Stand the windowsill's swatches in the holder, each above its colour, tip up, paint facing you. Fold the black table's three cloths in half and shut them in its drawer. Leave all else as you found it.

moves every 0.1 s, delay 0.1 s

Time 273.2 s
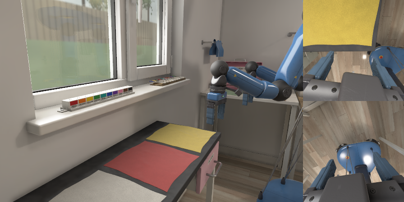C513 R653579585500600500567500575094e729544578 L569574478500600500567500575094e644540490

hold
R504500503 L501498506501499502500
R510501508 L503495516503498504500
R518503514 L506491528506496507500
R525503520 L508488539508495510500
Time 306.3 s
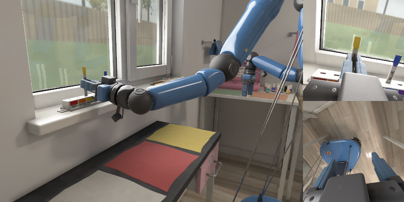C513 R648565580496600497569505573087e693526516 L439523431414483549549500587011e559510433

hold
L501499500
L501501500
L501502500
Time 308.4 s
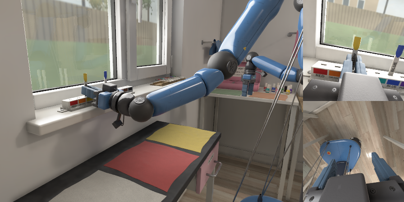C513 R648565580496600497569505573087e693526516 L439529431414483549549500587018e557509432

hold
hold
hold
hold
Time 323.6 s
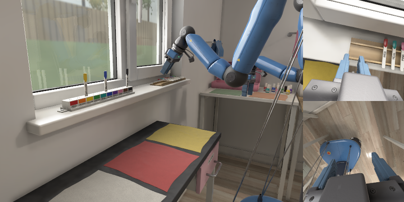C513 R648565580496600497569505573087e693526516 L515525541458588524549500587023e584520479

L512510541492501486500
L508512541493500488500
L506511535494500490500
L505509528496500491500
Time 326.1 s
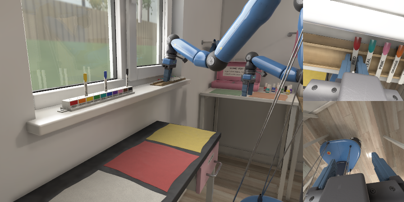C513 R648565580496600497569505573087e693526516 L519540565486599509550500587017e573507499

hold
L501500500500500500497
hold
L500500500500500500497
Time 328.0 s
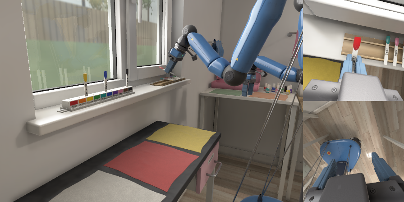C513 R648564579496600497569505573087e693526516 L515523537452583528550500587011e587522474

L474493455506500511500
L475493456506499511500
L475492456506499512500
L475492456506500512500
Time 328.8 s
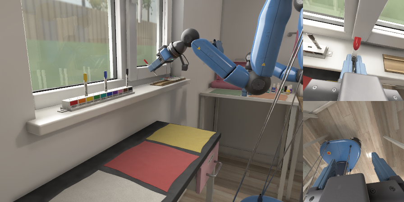C513 R648565580496600497569505573087e693526516 L493517497428554542550500586011e601527456

L476492456506499511500
L475492456506500511500
L474493456506500511500
L473493457506499510500
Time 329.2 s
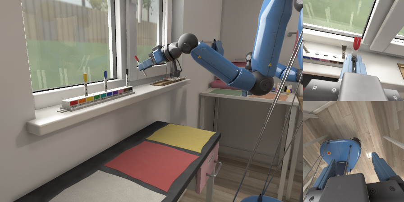C513 R648565580496600497569505573087e693526516 L482513477420537547550500587011e600526454

L471494457505499508500
L471495458504500508500
L471496458504500508500
L471496458504499507500
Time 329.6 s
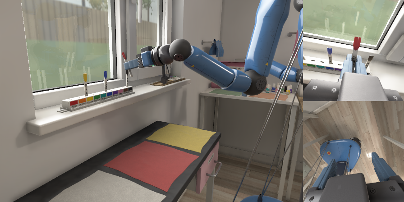C513 R648565580496600497569505573087e693526516 L469511458416523549550500587011e590525450

L472495458504499507500
L471495458504500508500
L471495458505500508500
L471495457505499507500
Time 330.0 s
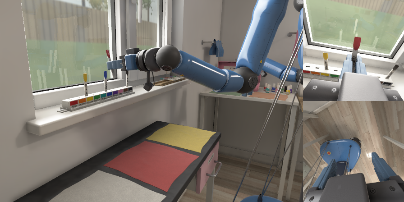C513 R648565580496600497569505573087e693526516 L456509439414510550550500587011e578521441

L472495457504499507500
L473495459504500507500
L473495461504500507500
L475496467504499506500
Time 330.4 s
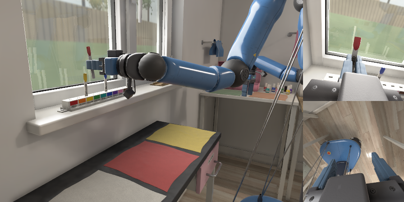C513 R648565579496600497569505573087e693526516 L443507420413497550550500587011e564512430

L477497477503499506500
L479499490503500506500
L480499501503500505500
L483500506503499504500
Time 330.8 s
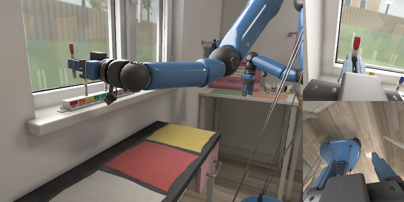C513 R648564579496600497569505573087e693526516 L434506414414486550550500587011e553503424

L487500506502499503500
L494500504
hold
hold
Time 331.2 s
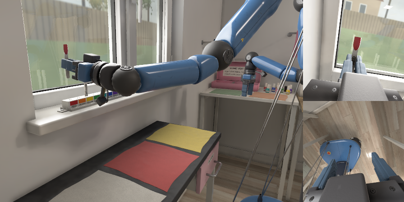C513 R648565580496600497569505573087e693526516 L430506416414483548549500587011e550500424

L500499500
hold
hold
L500501500
R500505500e500505500 L500505500e500505500
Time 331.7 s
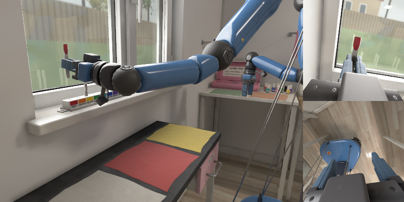C513 R648565580496600497569505573087e693526516 L430506416414483548549500587011e550500424

R500513500e500513500 L501512499e500513500
R500520500e500519500 L500520500e500518500
R500524500e501520499 L500524500e499519499
R500523500e501520499 L500523500e499519499
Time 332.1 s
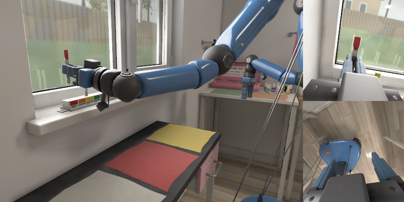C513 R648571580496600497569505573087e693533516 L430513416414483549549499587011e550507424

R500520500e500520500 L500520500e500520500
R500515500e499520501 L500515500e501521501
Re499514501 Le501515501
hold
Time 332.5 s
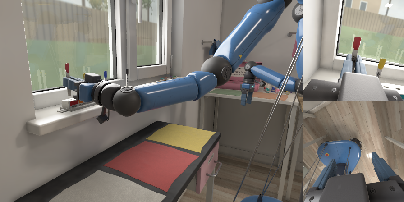C513 R648580579496600497569505573087e693541516 L430521416414483548549499587011e550515424

hold
R501501500
hold
L500501500
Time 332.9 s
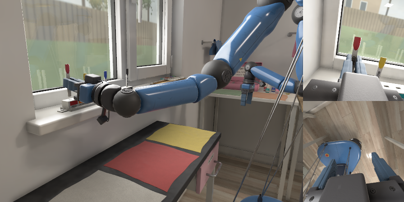C513 R648579580496600497569505573087e693541516 L430521416414483548549500587011e550515424

R500500500 L501503500
L501504500
L501504500
L500503500
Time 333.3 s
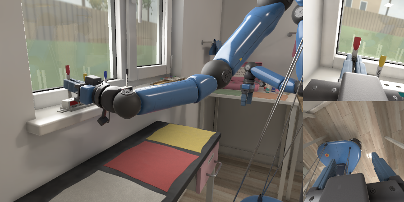C513 R648579580496600497569505573087e693541516 L430522416414483549549499587011e550515424

L500502500
L500502500
L500503500
L500503500
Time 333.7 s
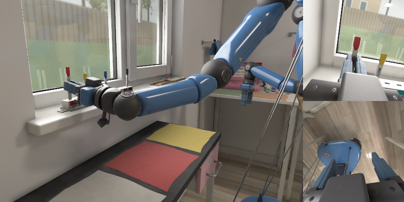C513 R648579580496600497569505573087e693541516 L430523416414483548549500587011e549515424

L500504500
L500505500
L500505500
L500504500
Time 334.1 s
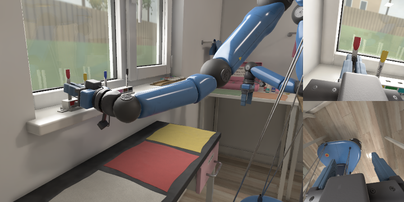C513 R648579580496600497569505573087e693541516 L430525416414483548549500587011e549514424

L501504500
L501505500
L500505500
L500504500
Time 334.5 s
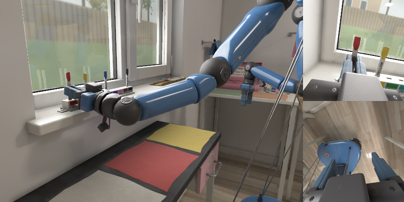C513 R648579580496600497569505573087e693541516 L430527416414483548549500587011e548513423

L500504500
L500505500
hold
hold
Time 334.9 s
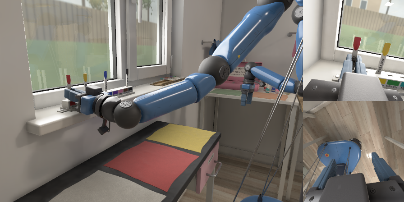C513 R648579580496600497569505573087e693541516 L430529416414483548549500587011e547512423

L500501500500500500512
hold
hold
hold
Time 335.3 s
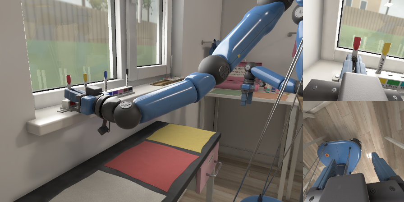C513 R648580580496600497569505573087e693541516 L430529416414482548549500587012e547512423

hold
hold
hold
hold
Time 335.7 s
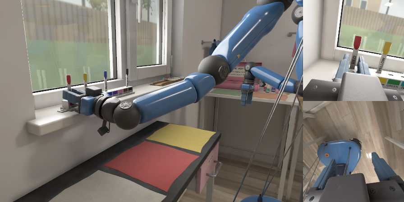C513 R648579580496600497569505573087e693541516 L430529416414483548549500587023e547512423

hold
L507498496499500499500
L513496493499500498500
L519494491499500498500
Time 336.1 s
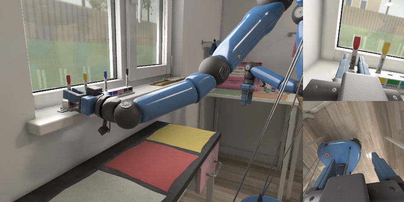C513 R648580580496600497569505573087e693541516 L432529415414484549549500587023e551516423

L522492493498501498500
L522495506498501496500
L520497521497500495500
L520499533496500494500
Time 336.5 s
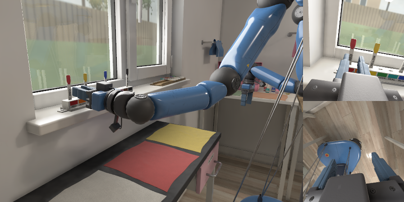C513 R648579579496600497569505573087e693541516 L441527415414490549550500587023e562526428

L522499540496500493500
L524500543496500492500
L525499544495500492500
L526499544495501492500
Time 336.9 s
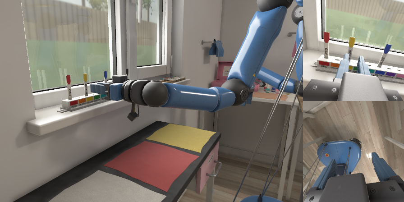C513 R648580580496600497569505573087e693541516 L451527433413504549549500587023e576535440

L526499544495501492500
L525500544495500492500
L525500544496500492500
L525499543496501492500
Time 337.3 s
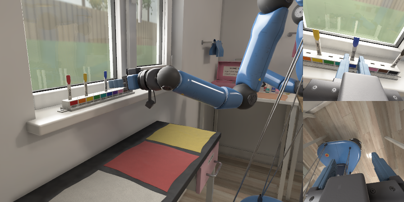C513 R648579580496600497569505573087e693541516 L463527453414519548549500587023e587539449

L525499543495501492500
L526500544495501492500
L526500543495500492500
L525500543495500492500
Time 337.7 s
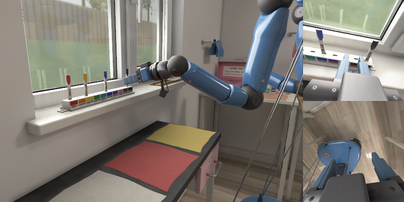C513 R648580580496600497569505573087e693541516 L474527472418533547549500587023e595541453

L525500543496501491500
L526500544496501491500
L526500544495500492500
L526500543495500492500
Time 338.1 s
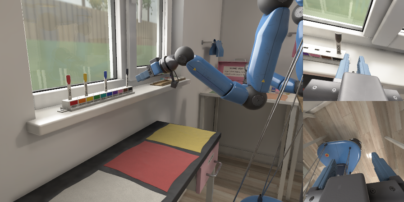C513 R648580580496600497569505573087e693541516 L486527492423547544549500587023e598541456

L526500543495501491500
L526500543495501491500
L526500543495500491500
L526499543496500492500
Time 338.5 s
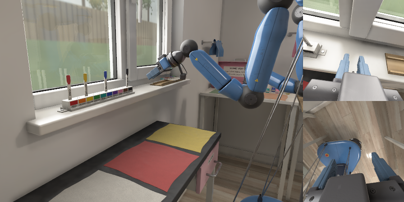C513 R648579580496600497569505573087e693541516 L497527511430560539549500587023e594541461

L526499543496501492500
L526500543495501491500
L526499543495500491500
L527499543495500491500
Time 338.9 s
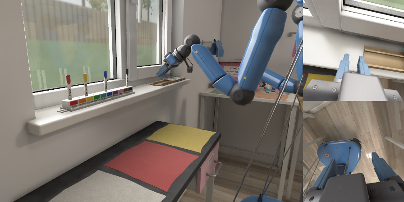C513 R648579580496600497569505573087e693541516 L509527530438571535549500587023e588538472

L526500543495501491500
L522502543495501490500
L518505542494500488500
L513508542492500486500
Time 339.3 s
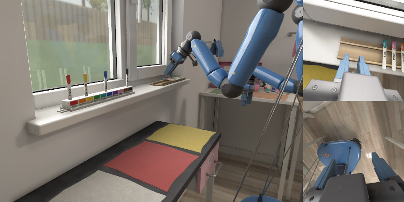C513 R648580580496600497569505573087e693541516 L519527550450582529549500587023e583532487

L508509540492501486500
L506509536493501487500
L505508530494500488500
L504506521495500491500
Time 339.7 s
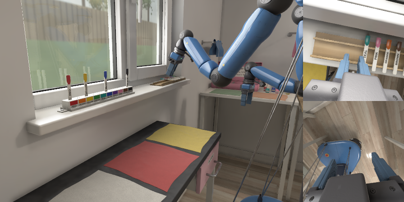C513 R648580580496600497569505573087e693541516 L523531567468593518550501587023e576522502

L502506513497500494500
L500506507498500495500
L500506503498500496500
L500507501499500497500
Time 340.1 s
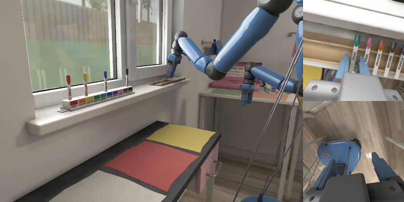C513 R648580580496600497569505573087e693541516 L524534572477596513549500587023e574518506

L499508501499501497500
L499508500498501497500
L499507500498500497500
L499507500498500497500
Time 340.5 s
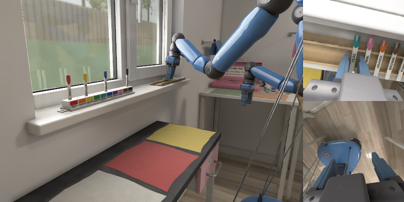C513 R648580580496600497569505573087e693541516 L523538572482598510550500587023e573517507

L499507501499500497500
hold
hold
L501500499
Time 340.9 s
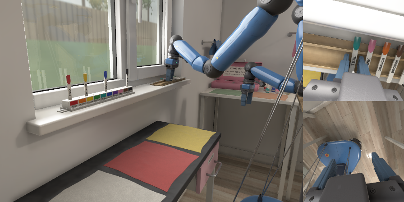C513 R648580580496600497569505573087e693541516 L523540573485598509550500587023e572516507

hold
L500500500499500500497
L500500500499500500497
hold
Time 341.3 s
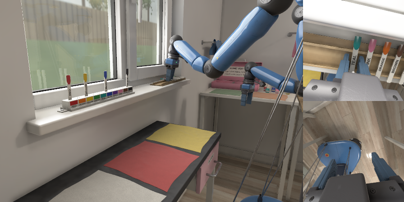C513 R648579580496600497569505573087e693541516 L523540573485599508550501587023e572516507

hold
L500499500501500500497
hold
L500500499500500500497
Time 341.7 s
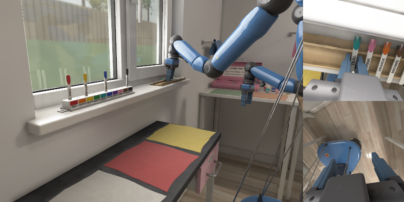C513 R648580580496600497569505573087e693541516 L523540573485598509550500587017e572516507

hold
L500500500500500500497
hold
L500499500500500500497
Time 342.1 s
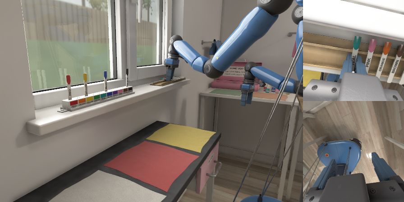C513 R648580580496600497569505573087e693541516 L523540573485598509550500587011e572516507

hold
L500500500
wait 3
L501495499501500502500
L501489499502500504500
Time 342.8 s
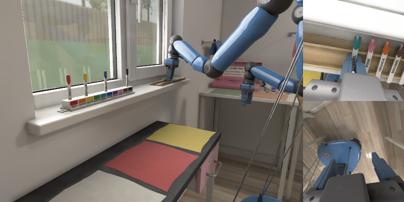C513 R648580580496600497569505573087e693541516 L523540572484598509550500587011e572517507

L502487498503500506500
L502486496504500507500
L502486493505500508500
L502487488505500509500
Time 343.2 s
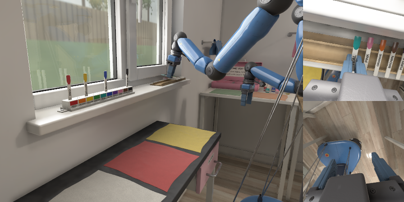C513 R648580580496600497569505573087e693541516 L524534571474595515550500587011e575520504

L503487480506500511500
L503486474508499513500
L502486470508500514500
L499487467508500514500
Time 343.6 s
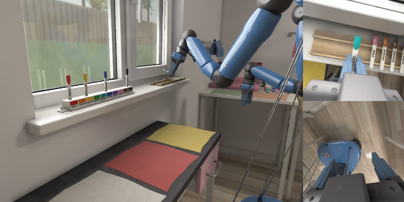C513 R648580580496600497569505573087e693541516 L525528560456586525550500587011e583529494

L490491463507500513500
L481495459506500510500
L476497457505500509500
L475498456505499509500
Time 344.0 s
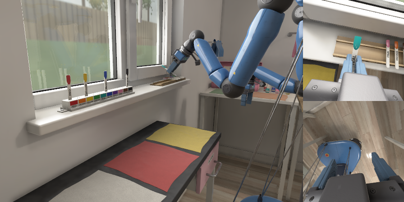C513 R648580580496600497569505573087e693541516 L518525542442575533550500587011e588537478

L476498456505499509500
L477497456505500509500
L477497457505500509500
L476497457505500510500
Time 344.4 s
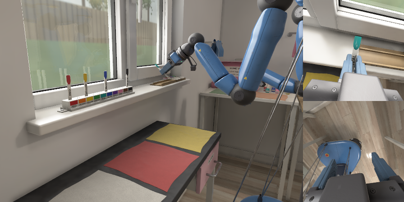C513 R648579580496600497569505573087e693541516 L508524523433563539550499587011e594540464

L476497456505499510500
L476497456505499509500
L477497457505500509500
L477497457505500509500
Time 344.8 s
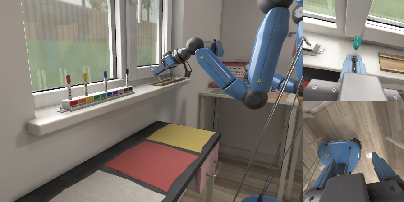C513 R648580580496600497569505573087e693541516 L497522503425550543550500587011e601541456

L476498457505499509500
L474497457505499510500
L473498458506500510500
L472498459506500510500
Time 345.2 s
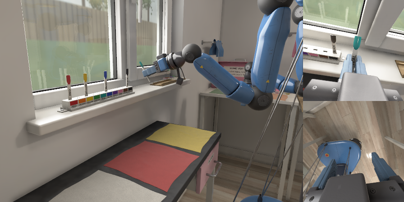C513 R648580580496600497569505573087e693541516 L486521484419534547550500587011e602542454

L471498460506499511500
L471497460506499511500
L472498459506500510500
L472497459506500510500
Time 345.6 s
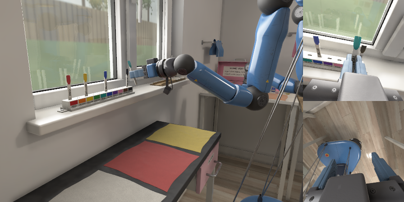C513 R648580580496600497569505573087e693541516 L473520466415516549550500587011e596541452

L472497460506500510500
L473498460505500510500
L475498463505499510500
L477498468505499509500
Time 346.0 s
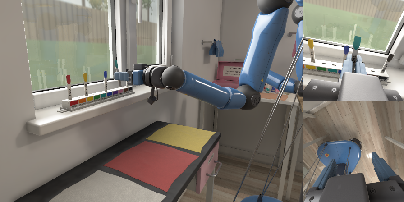C513 R648579580496600497569505573087e693541516 L461519448413499550550500587011e585539446

L478499480504500507500
L480501492504500506500
L481504502503499505500
L483505508502499504500
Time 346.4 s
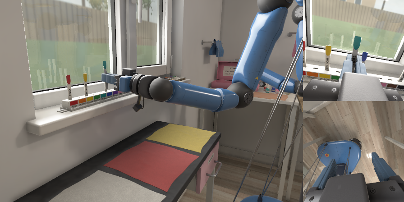C513 R648579579496600497569505573087e693541516 L452520443414487549550500587011e577536443

L486504509502500503500
L490503507501500502500
L495502503501500501500
hold
